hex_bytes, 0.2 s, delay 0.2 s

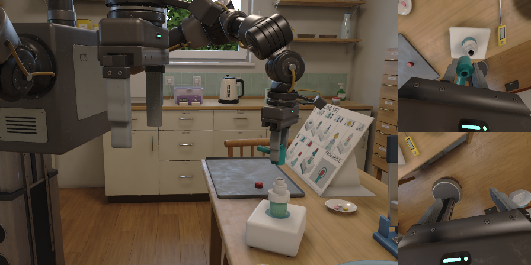R -71 82 411, 0 100 0, -16 0 -99, 110. L 195 227 799, -1 100 0, -59 0 -81, 33. Base. Camera 442, 0 21 98, 100 -1 0

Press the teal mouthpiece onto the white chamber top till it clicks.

80080080080080080000081B829882804800792CA5800800800
